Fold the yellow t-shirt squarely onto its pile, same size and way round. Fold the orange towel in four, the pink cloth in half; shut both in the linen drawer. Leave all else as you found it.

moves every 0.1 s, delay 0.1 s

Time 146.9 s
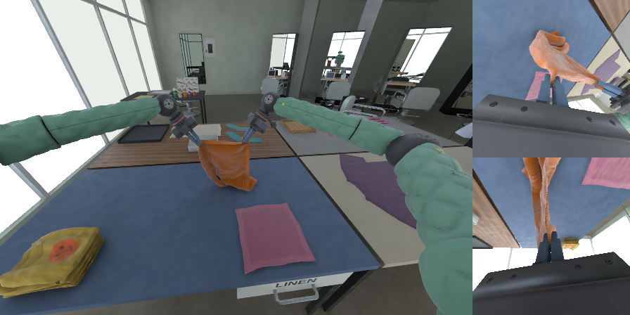C534 R509597421445582484542511410003e634569345 L456597416552585505580449532006e343555318 E493533

R487475495506495501500e487492508 L483474496492488498500e500498500
R488475496506496501500 L483474496492488498500e497493496
R488476496506496500500 L483475495493488498500
R487475495506496500500 L483474495493488499500
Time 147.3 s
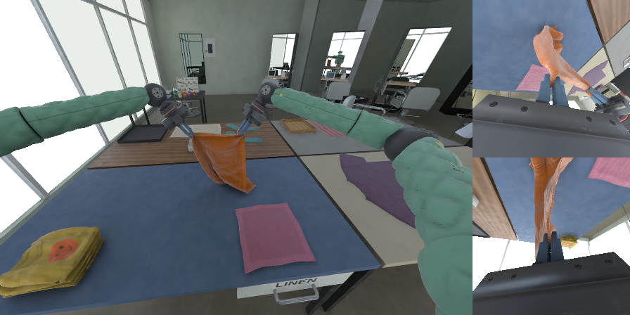C534 R503586420444582488548520414003e631564347 L449586415555584505570451552007e339549314 E493533

R488474495506496501500 L483474495493489499500
R488474496506495501500 L483474495492488498500
R488474496506495500500 L483474496492488498500
R488474496506496500500 L482475496492488499500e499489496
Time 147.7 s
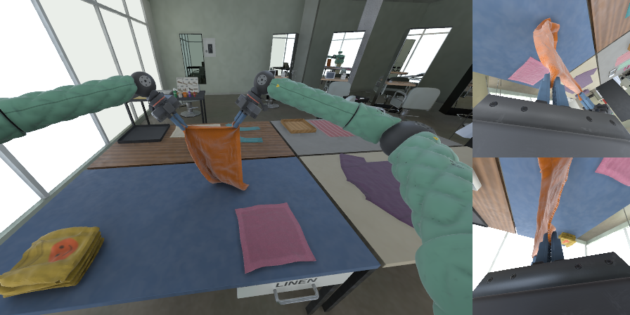C534 R497575418443582491553528420003e628560349 L443576413556582505558456568007e336545310 E493533

R489475496506496500500 L482476495493489499500
R493480496505497500500 L486479496495491499500
R496484497503498500500 L489484497496493500500
R500491498502499500500 L493491498497496501500
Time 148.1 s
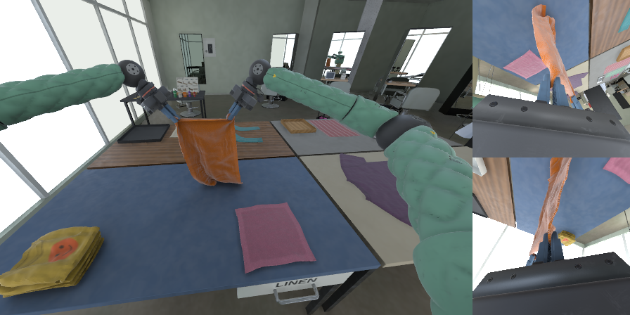C534 R491566417442581494557535426003e625556352 L437567412558581505547462580007e334540305 E493533

L496496499499498501500
hold
R504498500
R504498500
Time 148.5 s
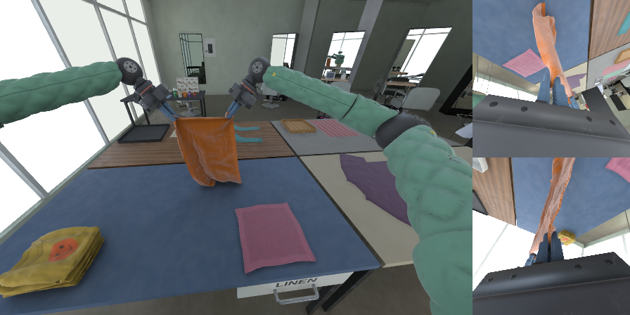C534 R491565417442581495558536427003e624556352 L437566412558581505545463581007e333540305 E493533

hold
hold
hold
hold
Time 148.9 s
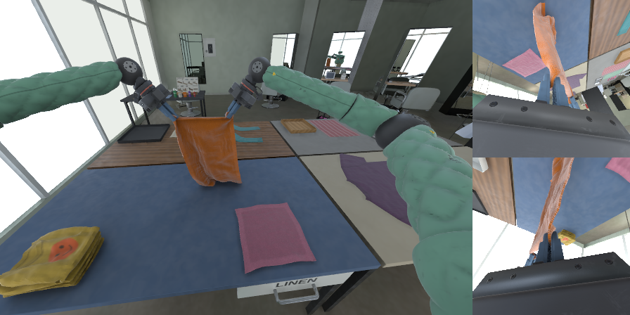C534 R491565417442581495558536427003e624556352 L436566411558581505545463581007e333540305 E493533

hold
hold
hold
hold
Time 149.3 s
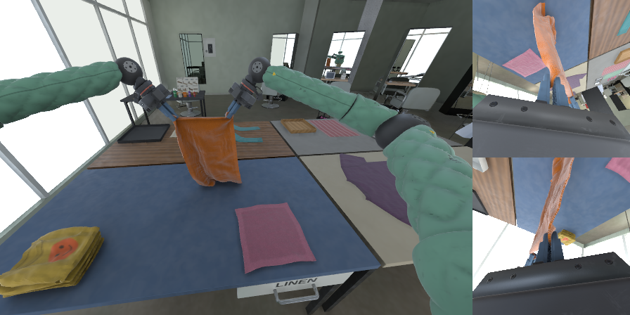C534 R491565417442581495558536427003e624556352 L436566411558581505545463581007e333540305 E493533

hold
hold
hold
hold
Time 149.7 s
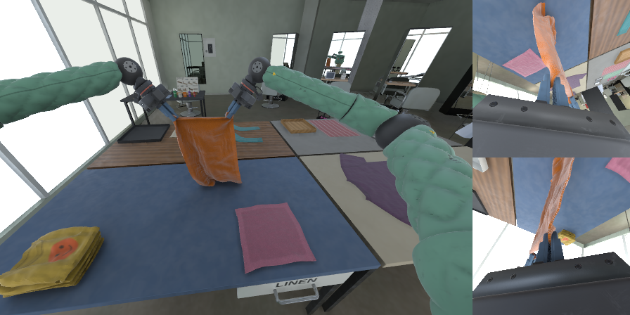C534 R491565417442581495558536427003e624556352 L436566411558581505545463581007e333540305 E493533

R504498500 L497497500
R500494501 L496493501
R496490502500500498500 L495489502
R491485503e479488510 L492484503501499502500
R486482504500501498500 L489480504
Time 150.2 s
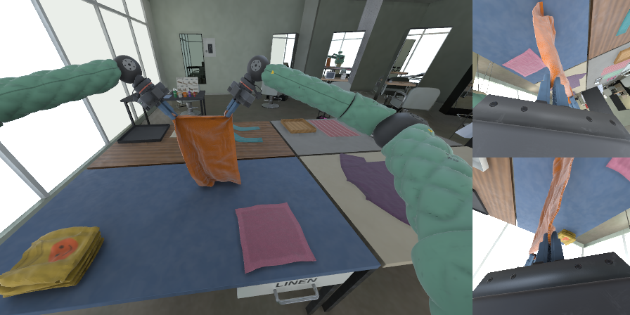C534 R489564417442581494558536427003e622555353 L436564412558582505545463581007e333539305 E493533

R483481504500501498500 L487479504
R482482505 L486481505
R481482506 L485482506e508494508
R481483507 L483482507
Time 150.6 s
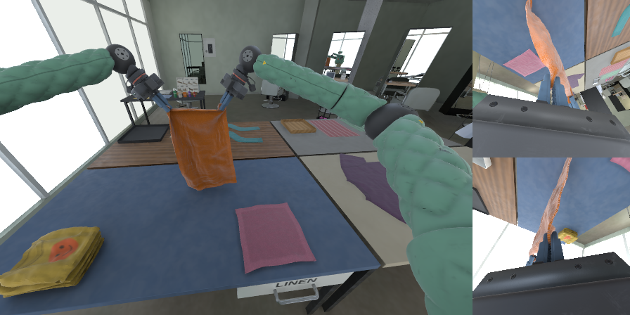C534 R482556420444583494558535426003e614549356 L430556414557582506545463582006e334537305 E493533

R480483507 L481483507
R479484507 L479484507
R479486508 L477485507
R480487508 L476486508
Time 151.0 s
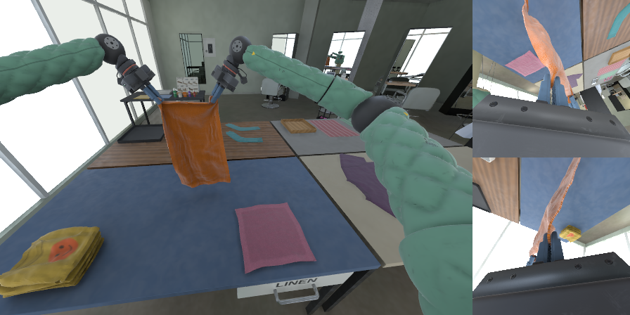C534 R472550423444583494558534426003e603544360 L422549418557582506545463582006e334534304 E493533

R484489507 L480489507e507499508
R490492505 L485492504e507498508
R497495502 L493494501
L499497499
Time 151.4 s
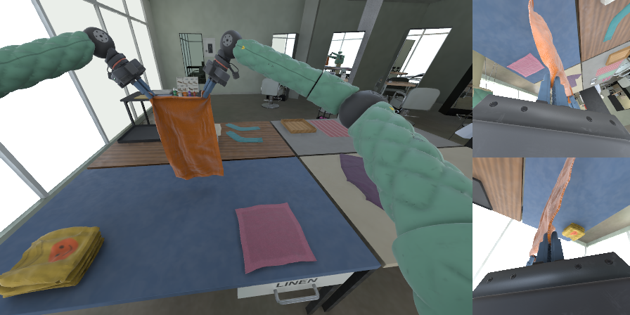C534 R465546427444583494558534426003e595541362 L413545422557582506545463581006e335533304 E493533

hold
R503499499
hold
hold
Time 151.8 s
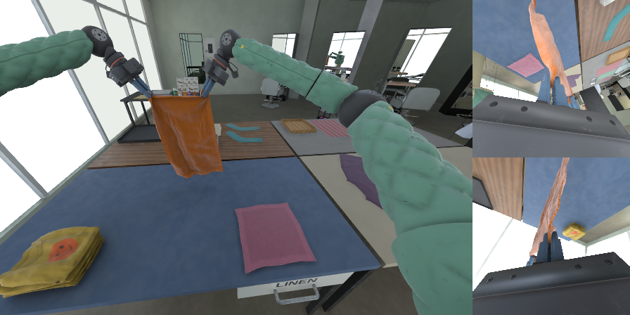C534 R464545427444582495558535426003e594541362 L412545422557582506545463581006e335532304 E493533

hold
hold
hold
hold
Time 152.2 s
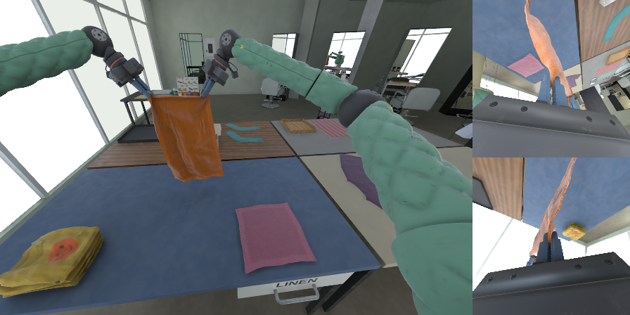C534 R464545427444583494558535426003e594541362 L412545422557582506545463581006e335533304 E493533

hold
hold
hold
hold
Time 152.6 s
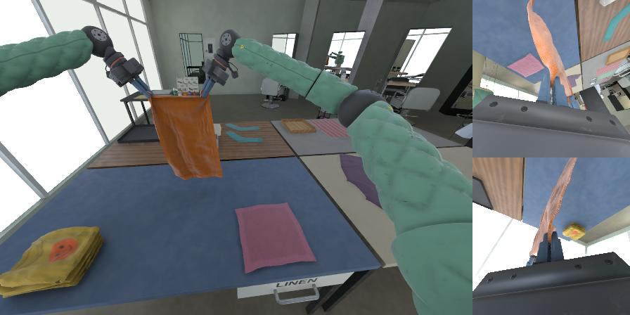C534 R464545427444583494558535426003e594541362 L412545422557582506545463581006e335532304 E493533

hold
hold
hold
hold
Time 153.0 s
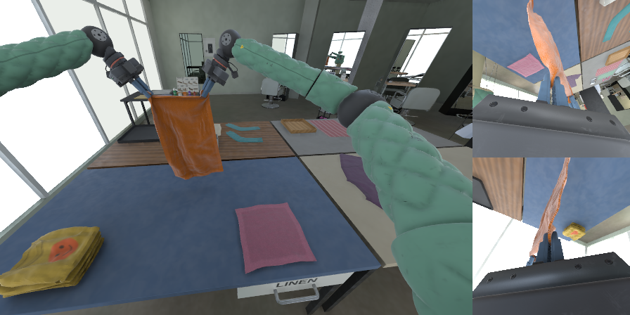C534 R464545427444583494558535426003e594541362 L412545422557582506545463581006e335532304 E493533

hold
hold
hold
hold
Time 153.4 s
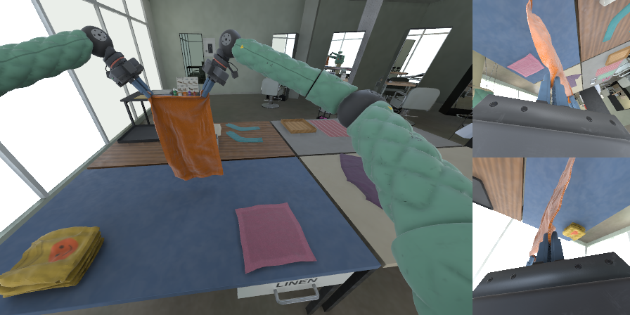C534 R464545427444583494558535426003e594541362 L412545422557582506545463581006e335532304 E493533

hold
hold
hold
hold
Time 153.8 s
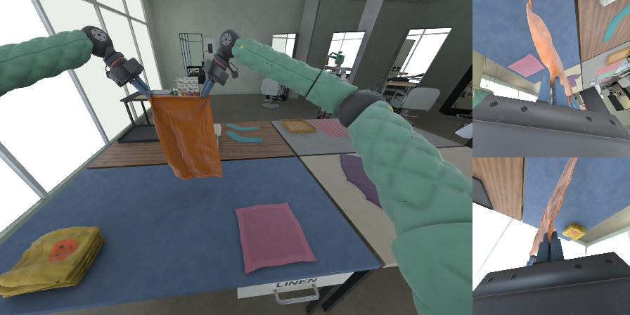C534 R464545427444583494558535426003e594541362 L412545422557582506545463581006e335532304 E493533

hold
hold
hold
hold
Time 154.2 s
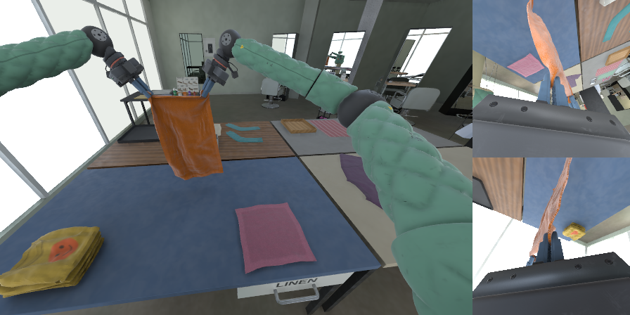C534 R464545427444583494558535426003e594541362 L412545422557582506545463581006e335532304 E493533

hold
hold
hold
hold
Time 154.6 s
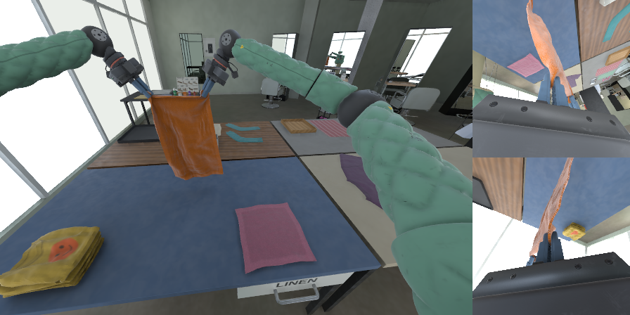C534 R464545427444583494558535426003e594541362 L412545422557582506545463581006e335532304 E493533

hold
hold
hold
hold
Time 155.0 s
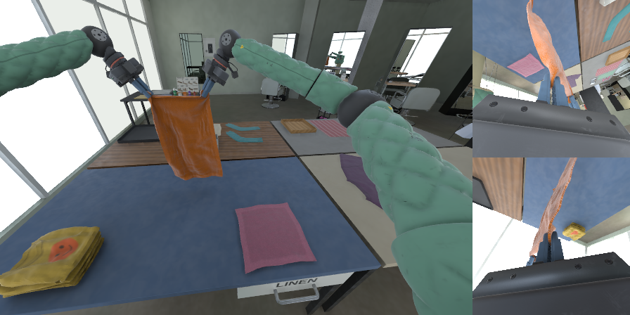C534 R464545427444583494558535426003e594541362 L412545422557582506545463581006e335532304 E493533

hold
hold
hold
hold
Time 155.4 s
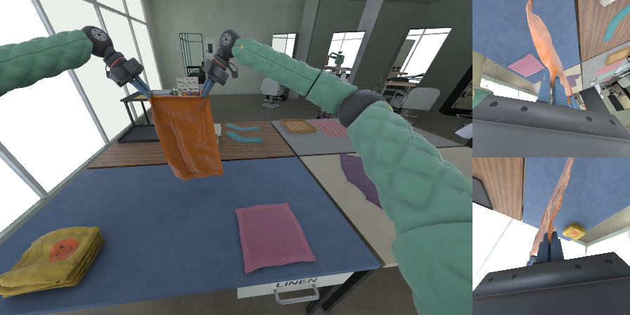C534 R464545427444583494558535426003e594541362 L412545422557582506545463581006e335532304 E493533

hold
hold
hold
hold
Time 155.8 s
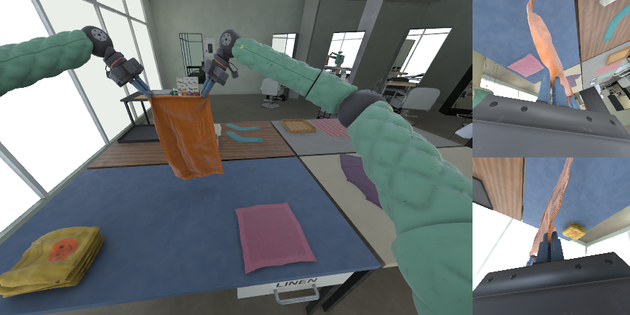C534 R464545427444583494558535426003e594541362 L412545422557582506545463581006e335533304 E493533

hold
hold
hold
hold
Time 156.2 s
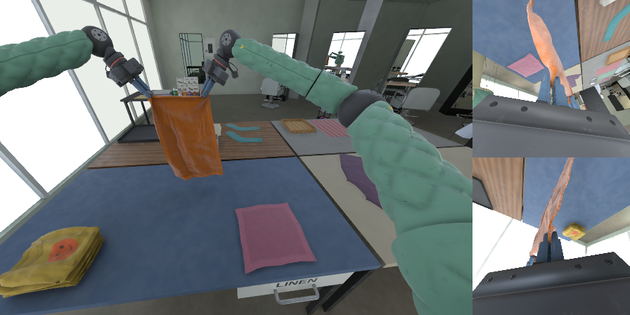C534 R464545427444583494558535426003e594541362 L412545422557582506545463581006e335532304 E493533

hold
hold
hold
hold
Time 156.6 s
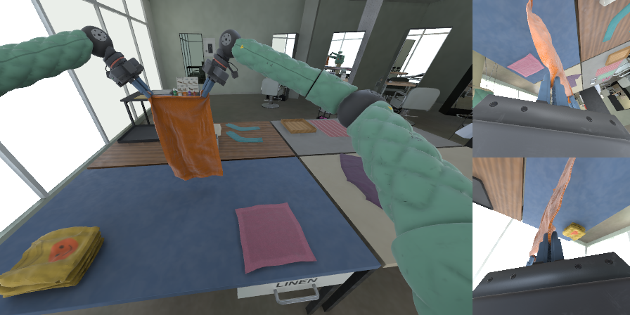C534 R464545427444583494558535426003e594541362 L412545422557582506545463581006e335532304 E493533

hold
hold
hold
hold
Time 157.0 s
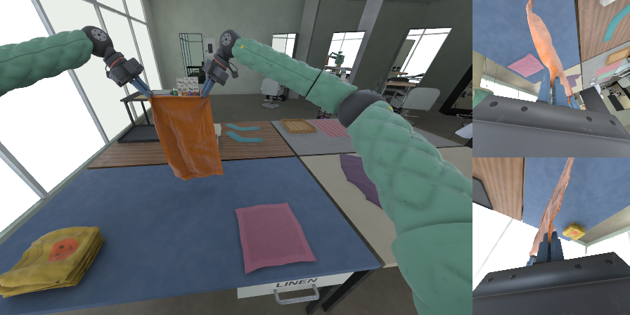C534 R464545427444583494558535426003e594541362 L412545422557582506545463581006e335532304 E493533

hold
hold
R502499500 L501499500
R498499507 L497499507
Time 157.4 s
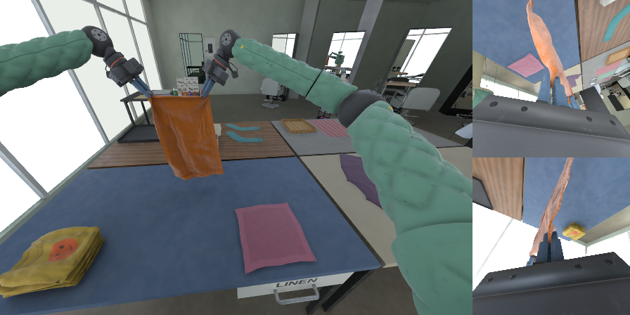C534 R464545427444583494558535426003e594541362 L412545422557582506545463581006e335533304 E493533

R494499516 L492499516
R488501524500499500500 L488501525
R485503529501499500500 L485502530
R485504528 L485503528e525502529
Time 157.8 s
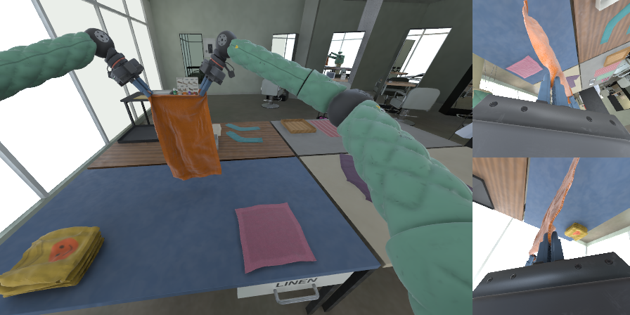C534 R459546436444582493559535427003e587541364 L408545431557582506545463581006e339533308 E493533

R487504523502499501500 L488504522e523501526
R491504516 L492504516e520504522
R495505510 L494506510e517506520
R498507505501499500500 L497508505
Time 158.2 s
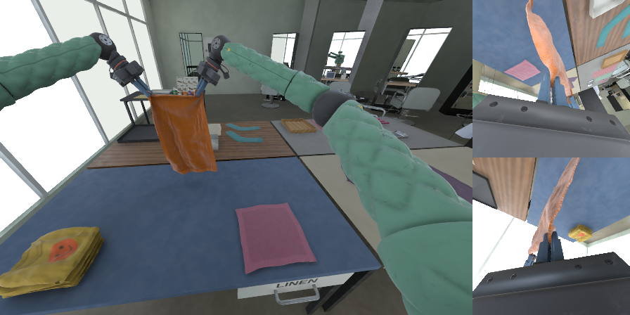C535 R454549445443582494559536428003e576541365 L403548440557582506545463582006e345533314 E493533

R500511501 L499511501500500500500
R501518497 L501518497
R502524494 L502524493
R503524490 L502523490
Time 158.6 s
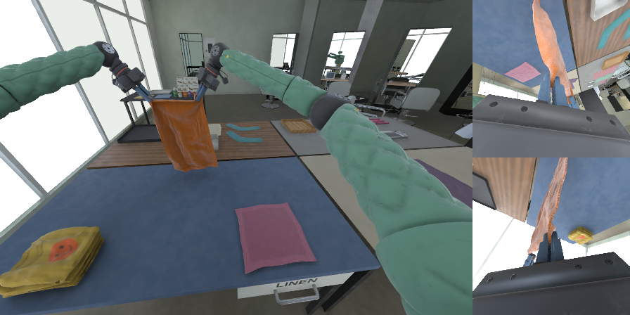C534 R453556445443582494560536429003e575544366 L402556440557582506545463581006e345536315 E493533

R504520487 L502519487
R504516484501499500500e504512501 L503516484e496509498
R504515481e507511499 L503515480501501501500
R504513479 L503512478
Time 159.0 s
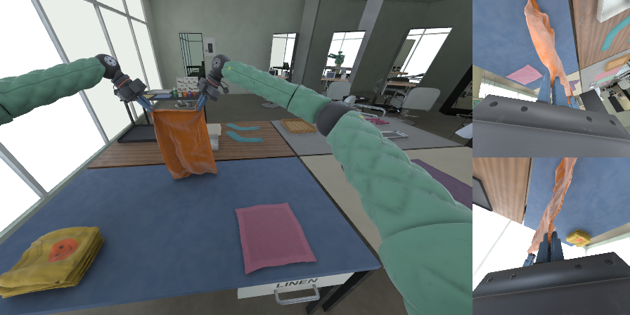C535 R454565440443582494560537429003e582550366 L402565435557582506545463581006e339541310 E493533

R504514477500499500500 L503513477500501500500
R504513476 L504513477
R504514475501499500500 L504514475501501500500
R505514476 L504513475
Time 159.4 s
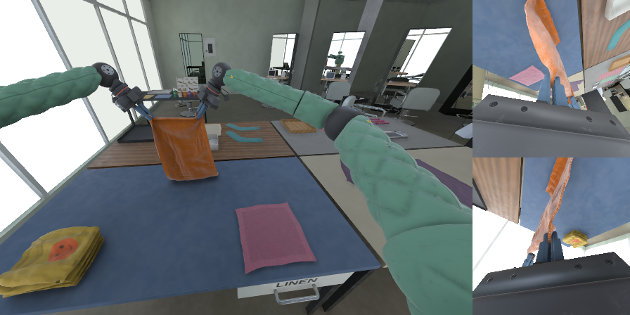C534 R454571430443582494561537430003e589553365 L403571425557582506546463580006e332544303 E493533

R504513477500499500500 L503513477500501500500e493509492
R504513479500498500500 L503514479500501500500e495508495
R504515479 L503514479e495509495
R504517479501499500500 L503515479501501500500e494511493
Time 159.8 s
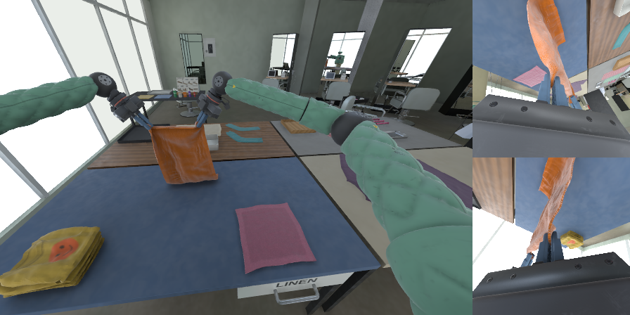C534 R455579421443582494562538432003e595557364 L404579416557582506547462579006e326548296 E493533

R504515480 L503514480e495510494
R504514480501499500500 L503515479e495508493
R504516479 L503516479500501501500
R504516480501499500500 L503516479
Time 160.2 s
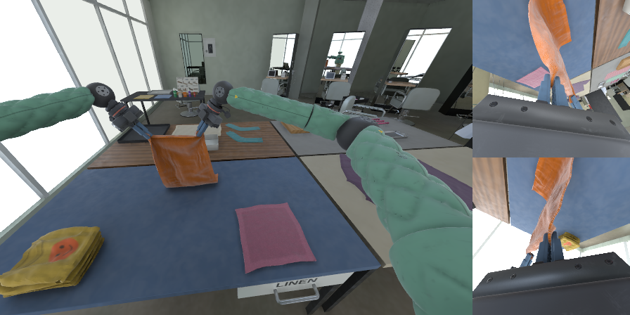C534 R456585414443582495563539432003e601561362 L405585408557582506548461579006e321551289 E493533

R504516480500498500500 L504516480501501500500
R504516480 L503516481501501500500
R503516480501499500500 L502515480
R503516481 L503515480500501500500
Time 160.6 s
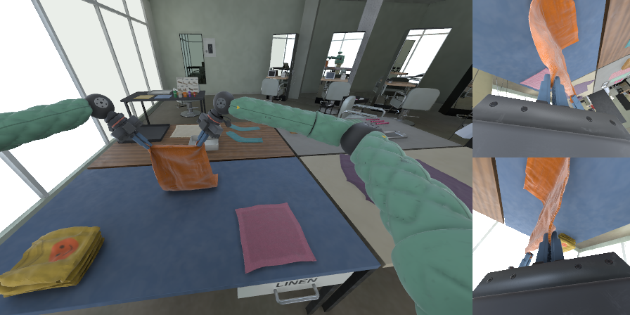C534 R457593405443582494564539434003e605565361 L406593400557582506549460577006e317554283 E493533

R504515481501499500500 L503515481
R504512484 L502512485501501500500
R503509489 L502508489
R502505494 L502504493
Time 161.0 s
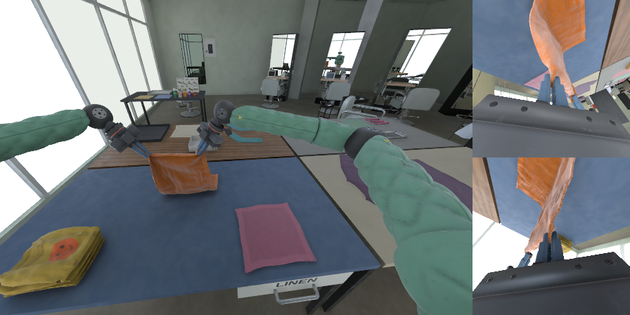C534 R458601397443582495564540435003e608569360 L406601392557582506550459576006e314557277 E493533

hold
hold
hold
hold
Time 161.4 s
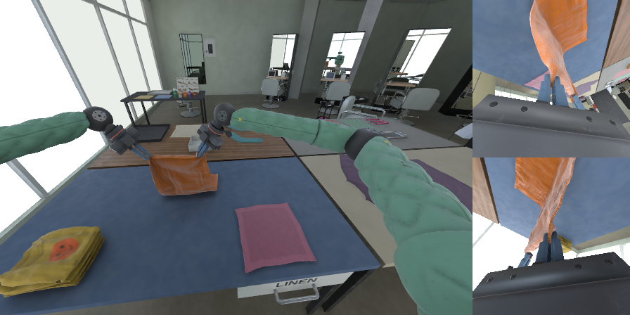C534 R458602397443582494564540435003e609570360 L406602391557582506550459576006e314558276 E493533

hold
R503498499 L502498499
L503497499
hold
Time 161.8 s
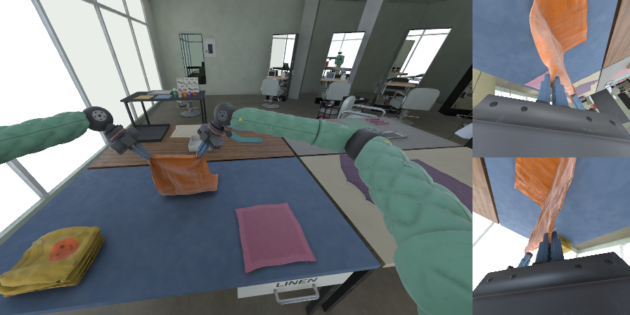C534 R458602397443582495564540435003e609570360 L407602391557582506550459576006e314558276 E493533

L501498499
hold
hold
hold
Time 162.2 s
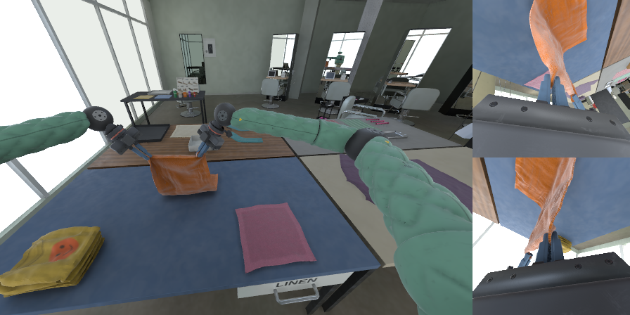C534 R458602397443582495564540435003e609570360 L407601391557582506550459576006e314558276 E493533

hold
hold
hold
hold
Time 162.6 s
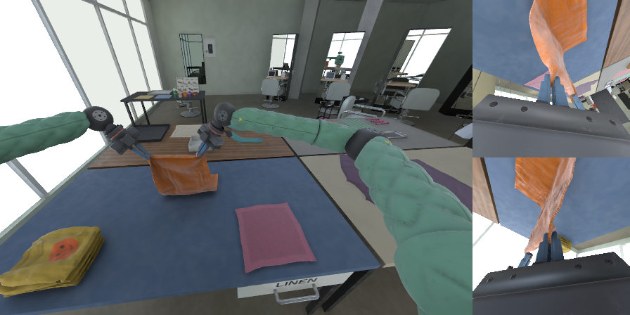C534 R458602397443582495564540435003e609570360 L407601391557582506550459576006e314558276 E493533

R502502495500499501500 L501502495
R503507490e499504500 L502507491500501501500e501500502
R503512486501499500500e499506500 L503512486501502501500
R503515482502498500500 L503514482
